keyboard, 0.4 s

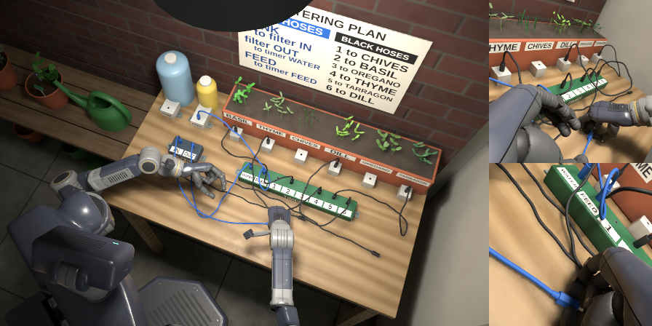R 77 1526 474, 0 100 0, 1 0 100, 2, tips 17 34 106, 19 58 107, 6 44 67, -10 40 60, -21 39 54. L -110 1351 531, 55 52 -65, -76 -2 -65, 28, tips 15 -25 124, 24 -68 125, 7 -68 125, -10 -40 66, -22 -39 60. Base. Camera 2372, -1 91 42, 100 2 0

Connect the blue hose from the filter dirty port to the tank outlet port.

R> a14 r35 w1 i2 e5 j5 x2 thumb 0 3 -1 index 0 -3 -2 middle 0 1 -3 ring 0 1 -2 little 0 1 -2 L> d5 f3 s5 x1
